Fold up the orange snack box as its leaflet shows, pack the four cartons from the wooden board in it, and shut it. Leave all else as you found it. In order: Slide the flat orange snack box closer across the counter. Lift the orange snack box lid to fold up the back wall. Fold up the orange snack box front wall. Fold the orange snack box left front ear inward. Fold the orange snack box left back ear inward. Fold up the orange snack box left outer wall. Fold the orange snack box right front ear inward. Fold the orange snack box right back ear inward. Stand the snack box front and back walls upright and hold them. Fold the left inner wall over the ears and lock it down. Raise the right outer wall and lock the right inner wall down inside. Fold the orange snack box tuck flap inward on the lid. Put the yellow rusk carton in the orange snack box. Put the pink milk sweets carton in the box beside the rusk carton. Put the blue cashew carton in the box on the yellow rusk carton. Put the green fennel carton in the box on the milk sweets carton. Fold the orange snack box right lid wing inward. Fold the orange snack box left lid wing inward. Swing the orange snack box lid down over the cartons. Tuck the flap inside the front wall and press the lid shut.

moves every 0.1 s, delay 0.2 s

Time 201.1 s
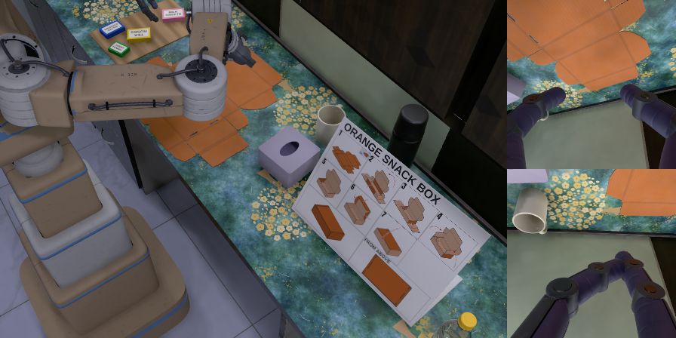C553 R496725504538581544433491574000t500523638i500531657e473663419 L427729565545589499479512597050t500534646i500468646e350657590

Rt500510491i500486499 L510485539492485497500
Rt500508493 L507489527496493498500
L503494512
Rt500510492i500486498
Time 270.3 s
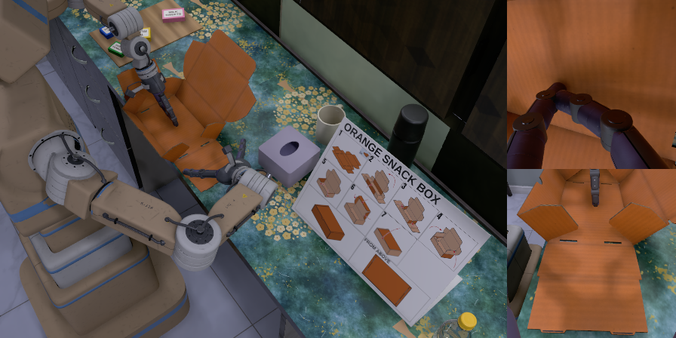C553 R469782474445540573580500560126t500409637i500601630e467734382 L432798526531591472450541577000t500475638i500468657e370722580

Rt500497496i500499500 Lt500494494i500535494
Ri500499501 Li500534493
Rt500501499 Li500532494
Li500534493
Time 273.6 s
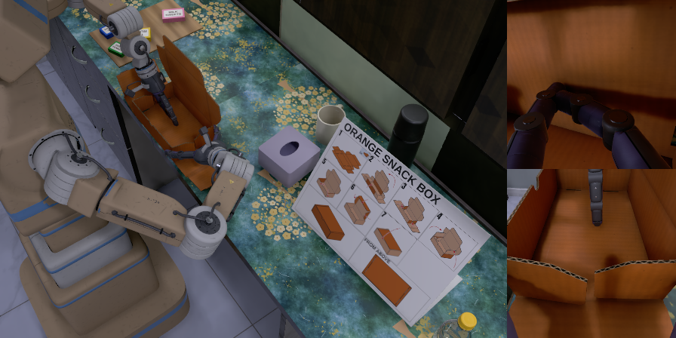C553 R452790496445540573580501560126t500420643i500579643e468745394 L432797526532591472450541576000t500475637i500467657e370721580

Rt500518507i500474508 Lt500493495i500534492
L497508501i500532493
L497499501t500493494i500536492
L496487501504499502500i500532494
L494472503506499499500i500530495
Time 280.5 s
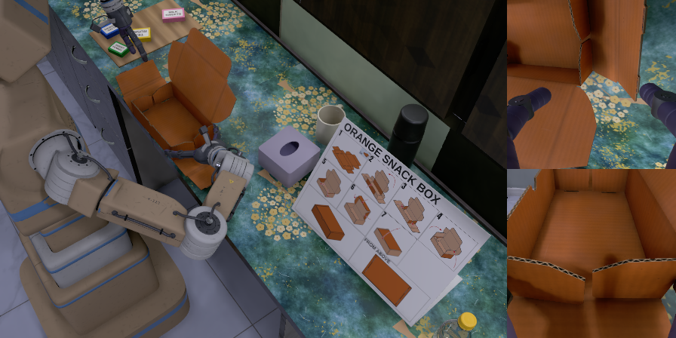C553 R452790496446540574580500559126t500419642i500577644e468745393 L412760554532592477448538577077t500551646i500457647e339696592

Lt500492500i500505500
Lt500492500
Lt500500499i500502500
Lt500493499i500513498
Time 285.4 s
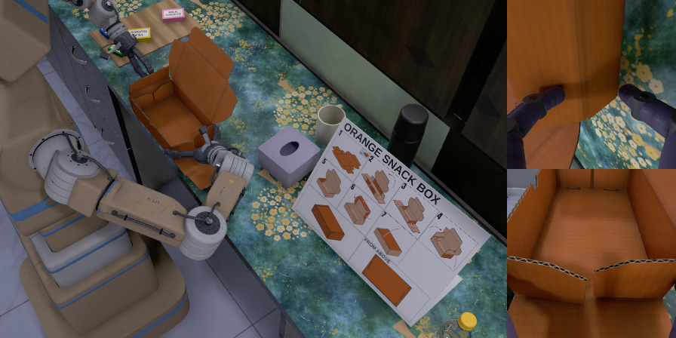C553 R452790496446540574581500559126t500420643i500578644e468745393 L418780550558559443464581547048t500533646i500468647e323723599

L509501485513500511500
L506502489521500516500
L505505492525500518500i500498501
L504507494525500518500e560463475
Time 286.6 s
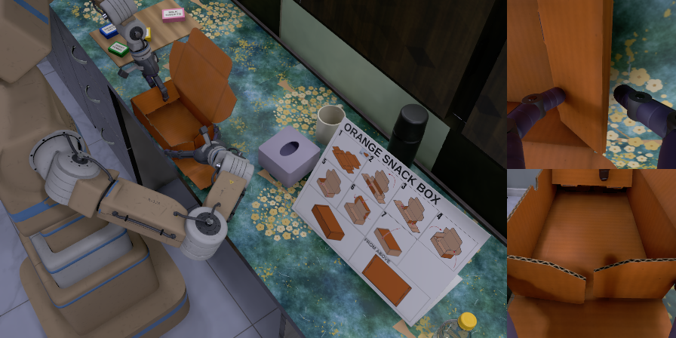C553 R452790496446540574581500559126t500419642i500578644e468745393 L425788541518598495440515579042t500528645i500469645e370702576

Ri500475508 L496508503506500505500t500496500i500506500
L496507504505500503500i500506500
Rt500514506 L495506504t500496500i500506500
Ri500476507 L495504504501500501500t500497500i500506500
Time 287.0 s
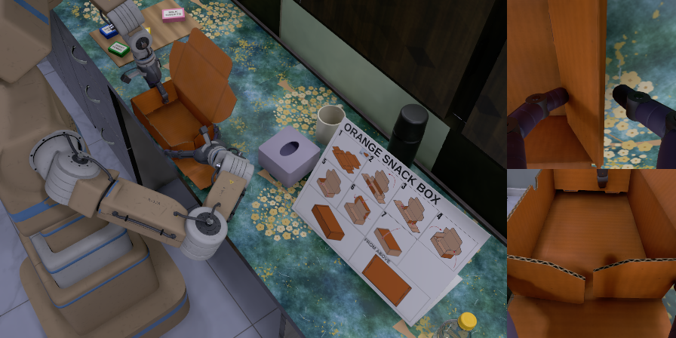C553 R452790496446540574581500559126t500418642i500578644e468745393 L424791542510599505440502580036t500526645i500473645e377701569

Ri500477507 L495501504t500497500i500506500
Rt500513505i500478507 Lt500497500i500506500
Lt500496499i500508499
Ri500478507 L498500502t500495499i500510498
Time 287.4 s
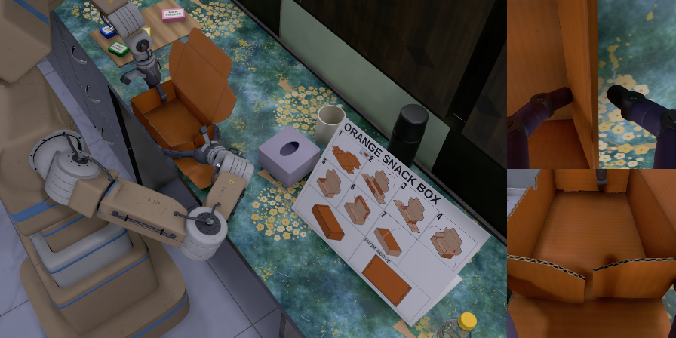C553 R452790497446540574581500559126t500418642i500577644e468745393 L423793543510599507440500580028t500521645i500476646e377702568

Rt500514506i500476507 Lt500495499i500512497
Rt500515506i500475507 Lt500495499i500513497
Lt500495499i500514496
L497498503t500495499i500515496
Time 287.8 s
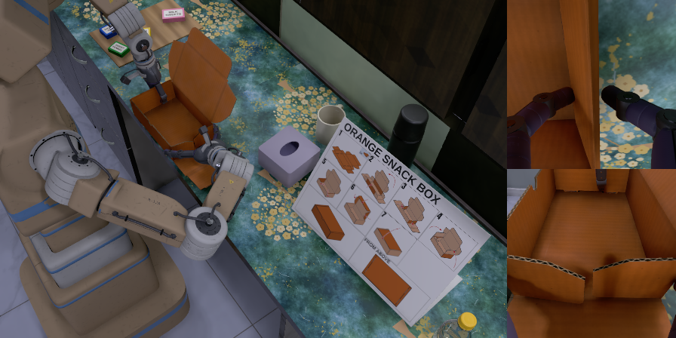C553 R452790497446540574581500559126t500418642i500577644e468745393 L423793543510599507440500580021t500516644i500479645e377702568

L497497503t500495498i500516495
L497496503t500494498i500518494
L498496503t500493497i500519493
L498495503t500492498i500520493
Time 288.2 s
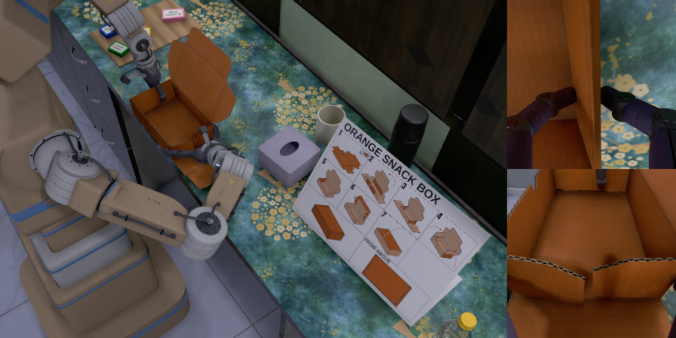C553 R452790497446540574581500559126t500418642i500577644e468745393 L423792543510599507440500580015t500513643i500481645e377702568

L497495502t500492497i500521492
L497496502t500491497i500523491
Lt500490496i500525490
Lt500489495i500526489
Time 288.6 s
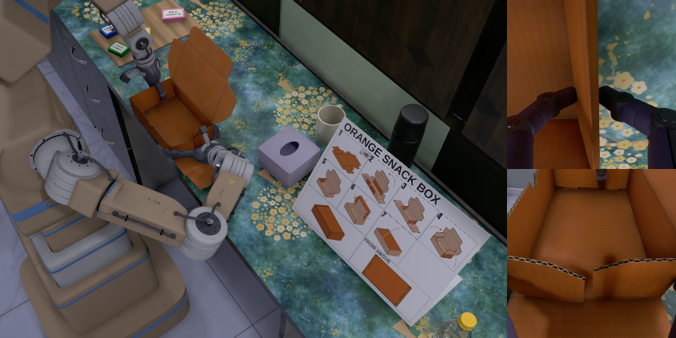C553 R452790497446540574580500559126t500418642i500577644e468745393 L423791543509599507440500580013t500512644i500482646e377701568

Lt500488495i500527488
L498501503t500487494i500528487
L498503503i500529486
L498503502
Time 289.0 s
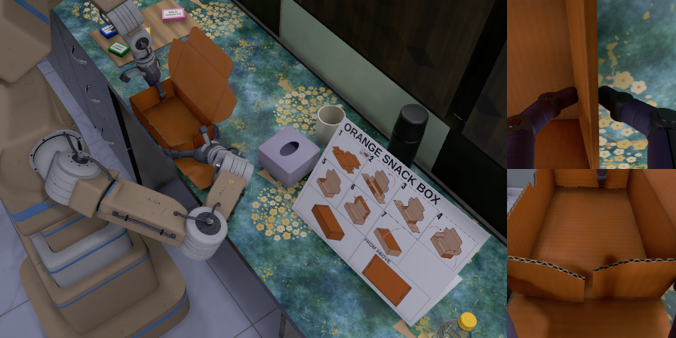C553 R452790497446540574580500559126t500418642i500577644e468745393 L423791543509599507440500580012t500511644i500482646e377701568

Lt500486493i500531484
hold
Lt500484492i500533483
Rt500512505i500481506
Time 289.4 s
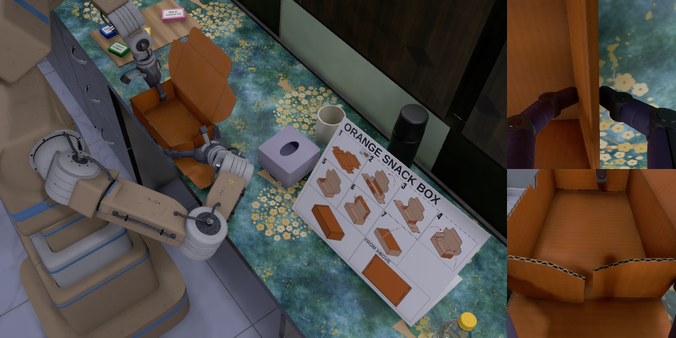C553 R452790497446540574581500559126t500418642i500577644e468745393 L423792543509599507440500580011t500511643i500483646e377702568

R498499501t500505502i500493503 Lt500483491i500534481
R496500503500499500500t500499500i500501500 Lt500482490i500535480
R495500505t500497498i500502499
R495500504t500500499i500499501 L498498501
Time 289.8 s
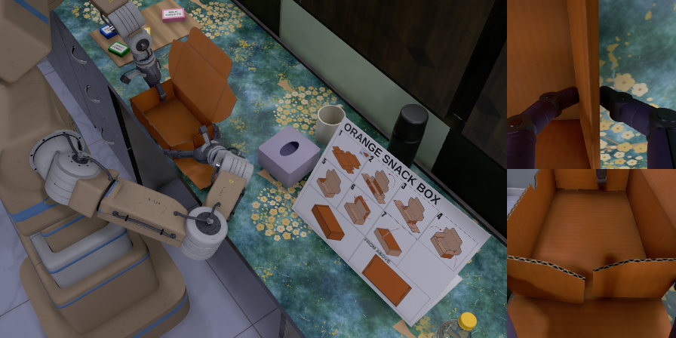C553 R452790497446540574581500559126t500418642i500579644e468746394 L423792543509599507440500580011t500511643i500484646e377702568

R502502494500499499500t500499499i500500499
R512503481t500493495i500506495
R520499472t500480484i500522485
R522492469t500484486i500521487
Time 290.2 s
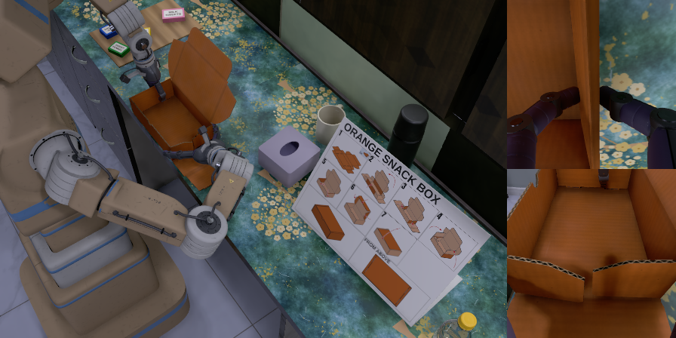C553 R452791496445540573580500560126t500415640i500581642e468746394 L423792543509599507440500580010t500511643i500484646e377702569

R523481469t500491492
R519473473
R512479482
hold
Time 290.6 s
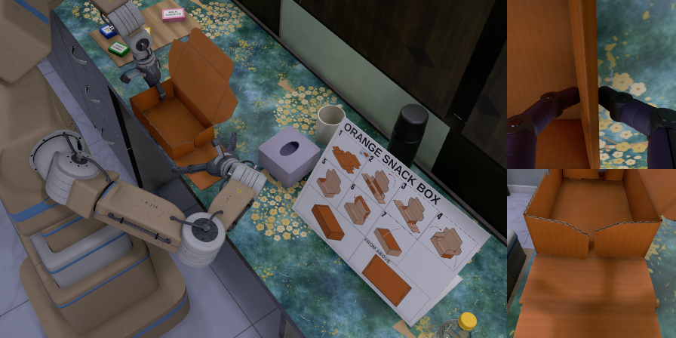C553 R462786483445541573580499560126t500399627i500602629e468741387 L423792543509599507440500580010t500511643i500484646e377702569

R499497500
hold
hold
hold
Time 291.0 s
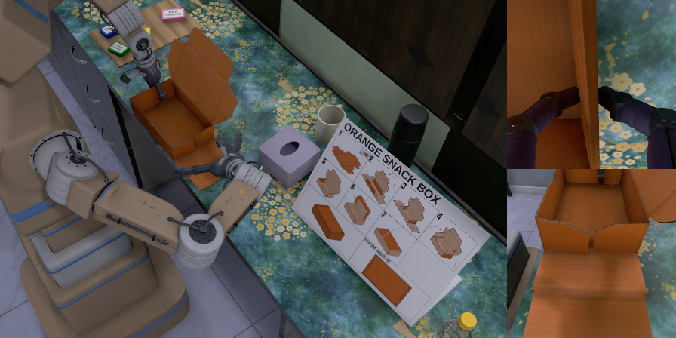C553 R464783480445541573580500560126t500398626i500602629e468737384 L423792543509599507440500580010t500511643i500484646e377702569

Rt500505504i500497503
Rt500531521i500484512
Rt500564529i500445527
Rt500591520i500427525
Rt500602492i500424514
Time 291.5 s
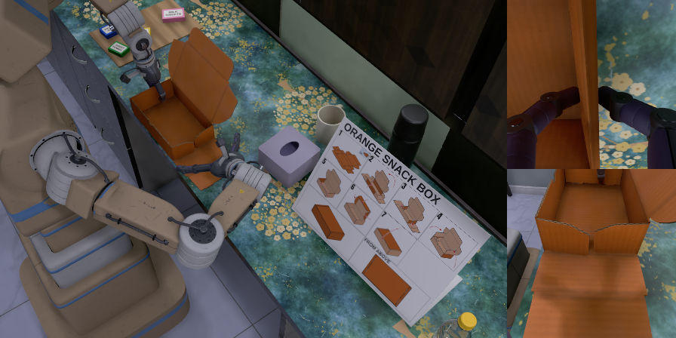C553 R464783480445541573580500560126t500416640i500594636e468737384 L423792543509599507440500580010t500511643i500484646e377702569

Rt500578477
Rt500547476
Rt500523485i500486498
Rt500519486i500480498
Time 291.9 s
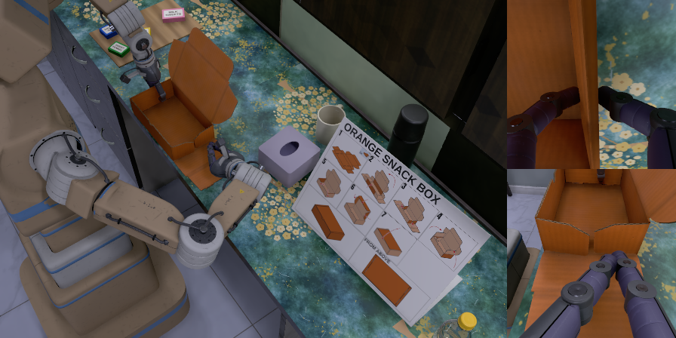C553 R464783480445541573580500560000t500518646i500528658e468737384 L423792543509599507440500580010t500511643i500484646e377702569

R497492501502496495500t500515488i500479498 Lt500486493i500529484
R492479503505488485500t500516486i500483499 Lt500489496i500524489
R488470506508481476500t500516485i500480498e511475513 Lt500492497i500520491
R484468508509478473500t500518483 Lt500493497i500518492
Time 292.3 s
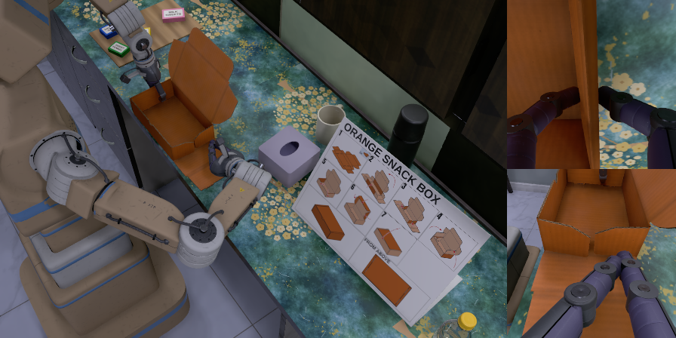C553 R464781480444542571577494564000t500521644i500531658e468737385 L423792543509599507440500580010t500511643i500484646e377702569

R482470511509478473500t500517484i500481499 Lt500494498i500516493
R479474516509478473500t500516485 Lt500494498i500514494
R475477522509478473500t500517484 Lt500495498i500513494
R470482527509478473500t500516484i500482499 Lt500494498i500512495
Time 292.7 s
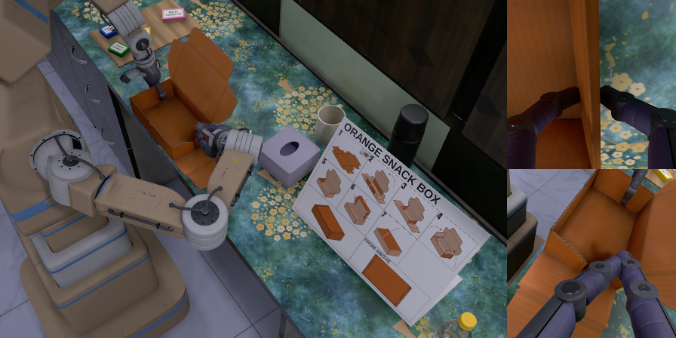C553 R458769484443555560545460580000t500521643i500531658e471727389 L423792543509599507440500580012t500513644i500484646e377702569

R467488532509480474500t500517483i500483499
R465495536508482476500t500513486i500484499 Lt500494498i500511496
R465501537507484480500i500492500
R465505538506485482500t500514485i500486499e498491549
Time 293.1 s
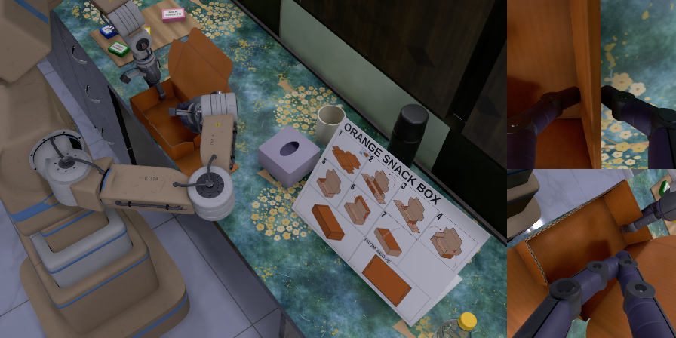C553 R446764496450569552501441580000t500519642i500530658e475720402 L423792543509599507440500580013t500514645i500484646e377702569

R466508538506487484500t500515485i500493500e496492549 Lt500495498i500510496
R466512538506489485500t500514485i500487499
R468516536505491488500t500515485i500492500 Lt500493498i500512496
R470519534504493490500t500516484i500487499
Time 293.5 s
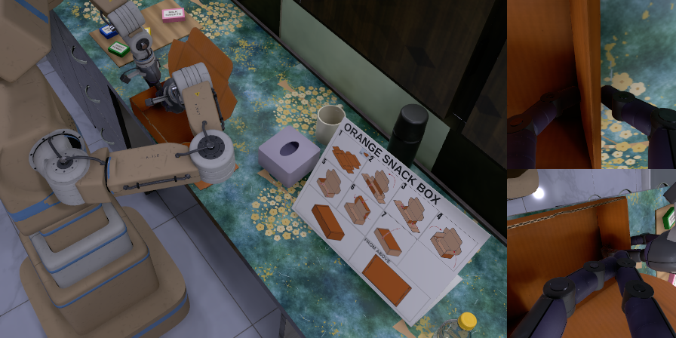C553 R430768513459577548466438571000t500518641i500529658e474716427 L423792543509599507440500580013t500514645i500484646e377702569

R474522531503495492500i500492500
R480521524502497495500t500517485
R487519515
R494518506t500515486i500487499
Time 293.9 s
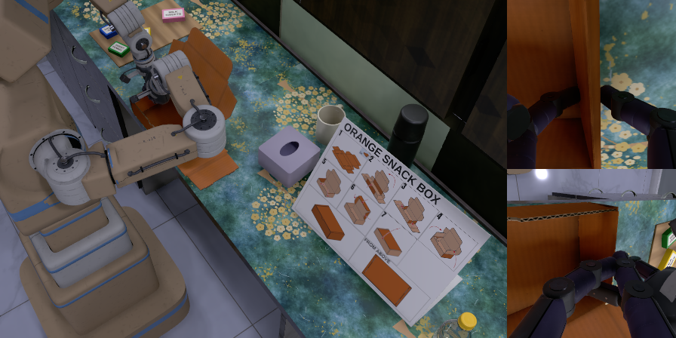C553 R421776525464580548453440565000t500518641i500528658e469718441 L422792543509599507440500580013t500513645i500484646e377702569

R499517499t500514487
R502514495
R503513494500500500500t500513488
R503515493i500482499
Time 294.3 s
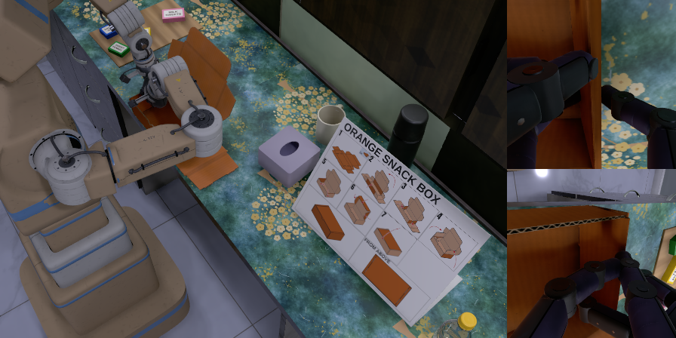C553 R419783528464580549453439564000t500520639i500531658e467723446 L422792544509599507440500580013t500514645i500484646e377702569

R503517494i500475499 Lt500491497
R502518494t500508492i500468498e500506499
R502520494i500462496 Li500509496
R502520494i500456495 Li500507497
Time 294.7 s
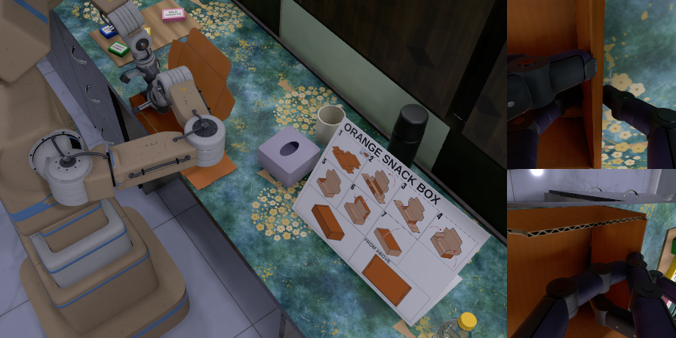C553 R420786526463578551453437562002t500525635i500544657e469727442 L422792543509599507440500580010t500514646i500487646e377702569

R501519495t500505495i500449494 Li500505498
Rt500503497i500449496 Li500503499
Rt500503498i500440491
R499513498i500435489 Lt500491496i500503499
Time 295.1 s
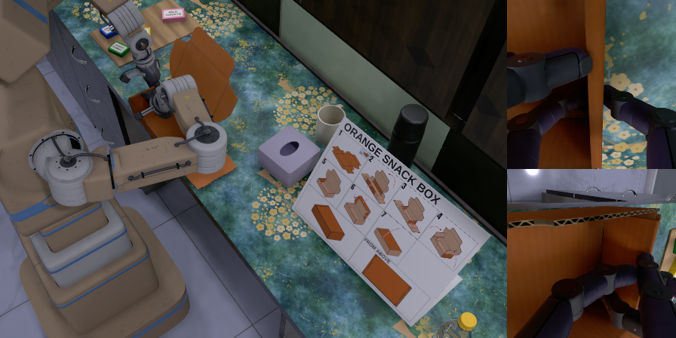C553 R421789525461576552454435561005t500530630i500552656e470729439 L422792544509599507440500580005t500513646i500491644e377702569

Ri500431486
Ri500431486 Li500503499
Ri500430483 Li500503499
Ri500429482
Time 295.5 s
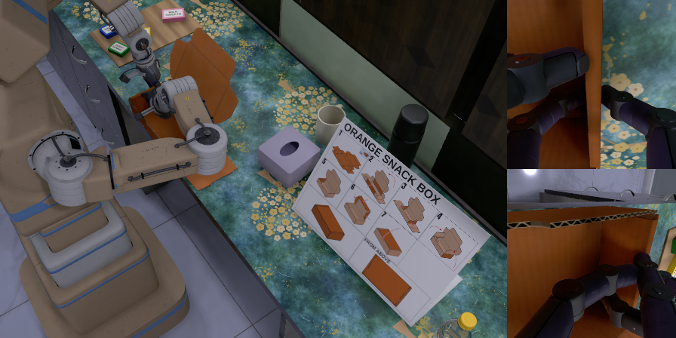C553 R421789525461575553455434560000t500531630i500548656e470729438 L422792544509599507440500580005t500513645i500490645e377702569

Ri500430483
Ri500430481 Lt500491496i500503499
Ri500431482
Rt500503497 L499499500
Ri500431481 Li500502499
hold
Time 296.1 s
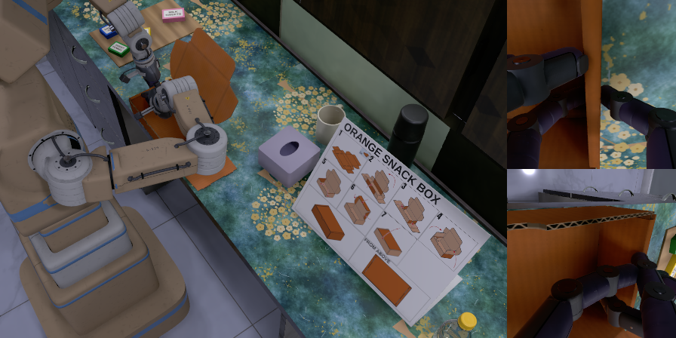C553 R421788525461575553455434559000t500531630i500546656e470729438 L422792544509599507440500580005t500512645i500490645e377702569

Lt500491496i500505499
Rt500502498 L499499500
Ri500431480 Lt500491496
hold
Lt500491496i500506498
Ri500431480
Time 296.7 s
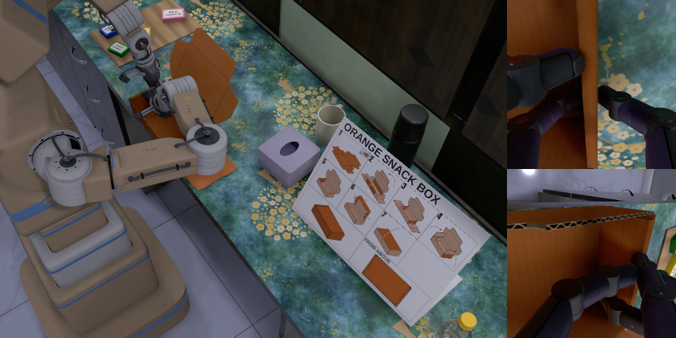C553 R421788526461575553455434559000t500531630i500546656e470729438 L422792544509599507440500580005t500511645i500489645e377702569

L499499500
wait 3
R497496500 Lt500494498i500504499
R495477504 Lt500499500i500501500
R493460507t500505496i500460490 Lt500502500i500499500
R499462497497500497500t500507496i500481498 Lt500504500i500497500
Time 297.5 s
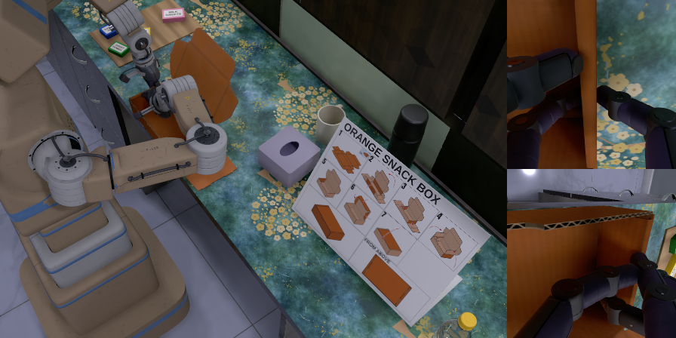C553 R421788525462577551454436562000t500528633i500532656e470728439 L422792544509599507440500580005t500510645i500489645e377702569

R515468480496500495500i500487499 Lt500507500i500494500
R532476464495500494500t500505497i500487499e510473471 Lt500514500i500485500
R540482456494500493500t500504498e512474462 Lt500512501i500488501
R541485454494500493500t500505497i500480498 L500496499t500508501
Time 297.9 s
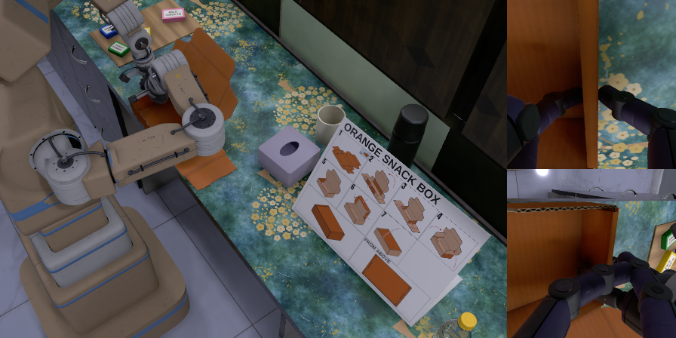C553 R422774524466581548451441565000t500528633i500534656e469717441 L422792544509599507440500580012t500515645i500485646e377702569

R542487453494500493500t500504498i500483499 L502482499t500503501e499484494
R542489454495500494500t500503499i500482498 L504466499499501499500e495472492
R542492453495500495500t500504498i500479497 L504456498497501498500t500501500i500499500
R542495452495500495500i500482498e498488460 L502456498495500496500
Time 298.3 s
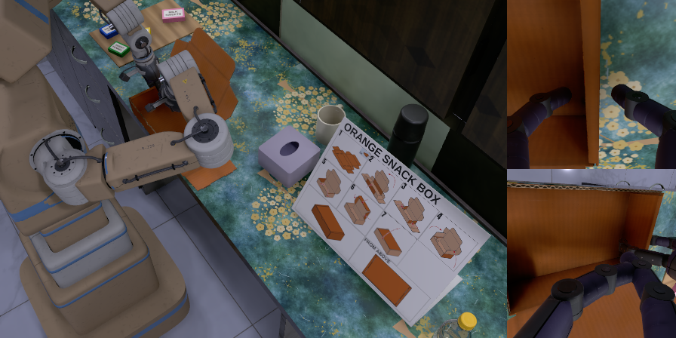C553 R440768505474587542446451569000t500529633i500536656e473707424 L423789544509599507440500580036t500527646i500474647e376699569

R543499453495500495500i500479497e496488461 L500471499496500497500
R543503453495500495500i500484498e494488463
R541511454495501496500t500503499i500482498e495497468 L499499500499500500500
R538518456496501496500i500480498e496506473
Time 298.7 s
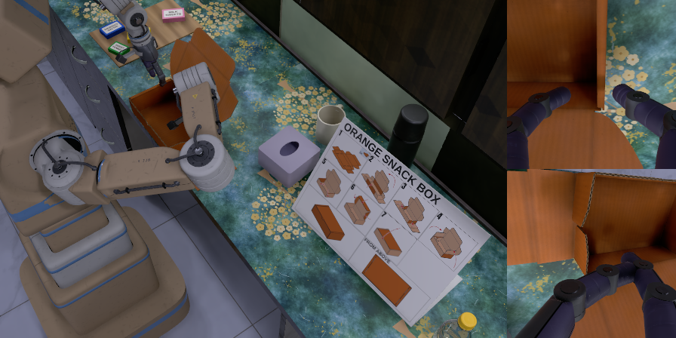C553 R458766486481591536443459572000t500530633i500536656e473703406 L424774543514599502441507580037t500527646i500473647e371689569

R534529460496500496500i500483498e498513478
R529536464496500496500i500481498 L498499500
R521538472496500497500i500483499
R513532482497501497500i500483499
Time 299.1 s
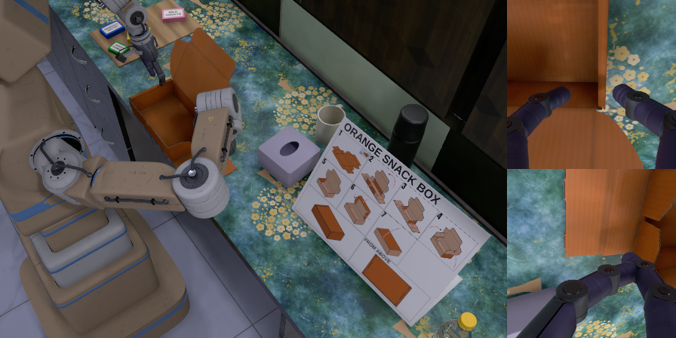C553 R475773467486594532442466574000t500531633i500537655e471704393 L424773543514599501441507580037t500527646i500473647e370689570

R506519491
R500505497500500499500i500480498
Ri500479498
Ri500483498
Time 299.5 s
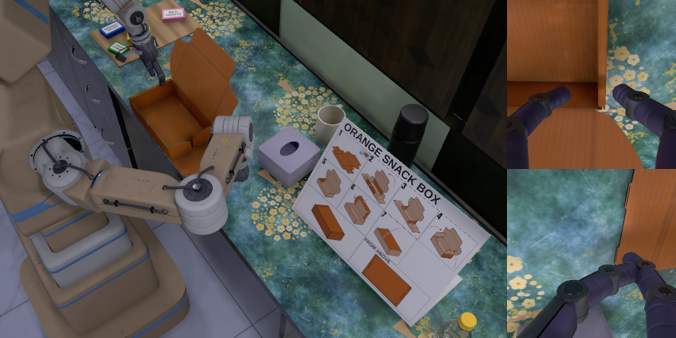C553 R482787459489595528441471575000t500532633i500538655e471710389 L424773543513599501441507580037t500527646i500473647e370689570

hold
Rt500502500
R499498501
hold
hold
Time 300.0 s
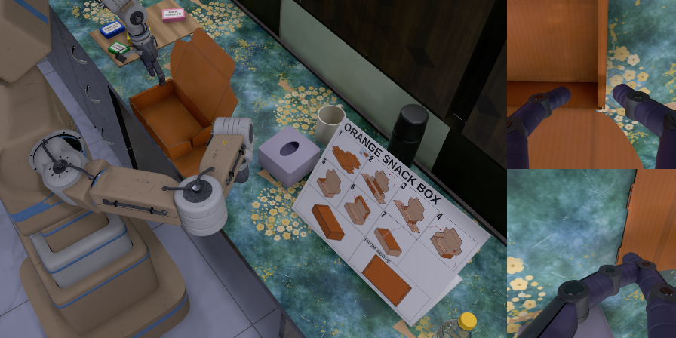C553 R482787458489595528441471575000t500532633i500538655e471710389 L424773543513599501441507580037t500527646i500473647e370689570

hold
Lt500496501i500501501
Lt500481502i500500505
Lt500460499i500511507
Lt500445488i500517507
Ri500482498 Lt500453484i500517504
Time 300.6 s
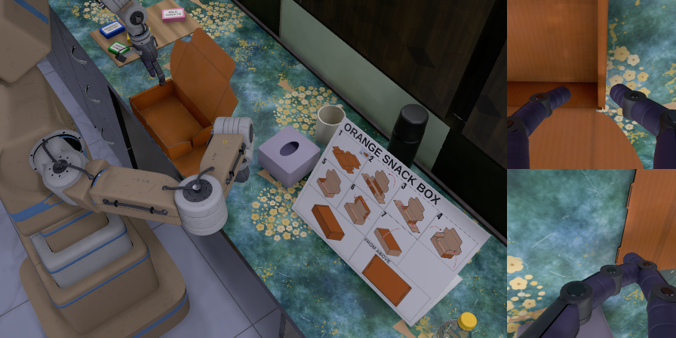C553 R482787459489595528441471575000t500533633i500538655e471710389 L424773543513599501441507580027t500516648i500473650e370689570

Li500512501
Lt500481488
Lt500485490i500517499
Lt500487490i500517499
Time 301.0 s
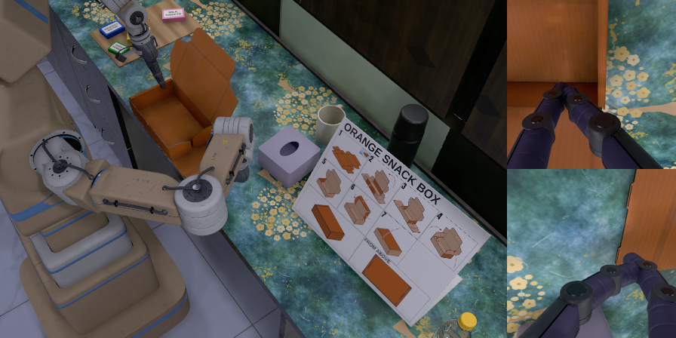C553 R482787459489595528441471575000t500533633i500538654e471710389 L424773543513599501441507580000t500479644i500469658e370689570

R497504498 L502502492496501497500t500487489i500519499
R494513496500501500500 L507507478488503492500t500486488
R494517496500502500500 L510515470484504490500t500484486i500517499
R496514498 L510524471485503490500i500516499
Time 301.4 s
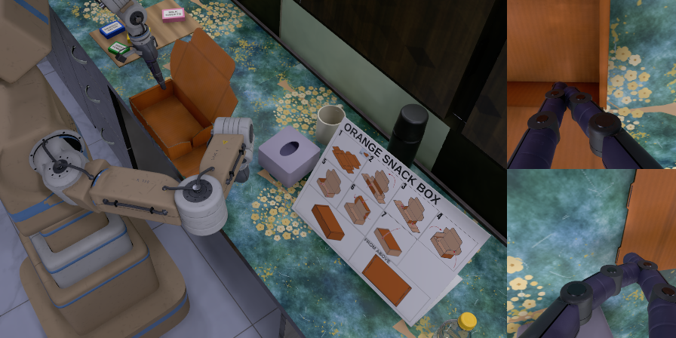C553 R482788458489595528441471575000t500533633i500538654e471711389 L425774542515599499441510580000t500481645i500470658e370690571

R498510499 L509532476489502492500t500483485i500515499
R499508500 L507538483492501495500t500481483i500510499
R499508500 L504536489495501497500t500482483e506528502
R498508500 L501526494t500480481i500510499
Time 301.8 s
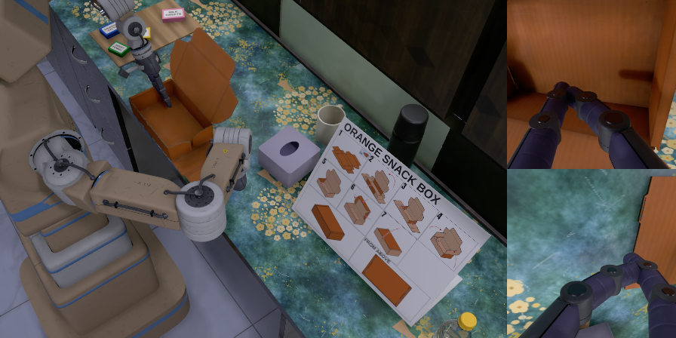C553 R481794457489595528442471576000t500533633i500538654e471714388 L430784530527594479448532579000t500482645i500472658e370702577

R498506500 L500514497t500482483
L499506499t500484484
Ri500480498 L499501501500500499500t500485485
Ri500476498 L499499501t500485484i500511499
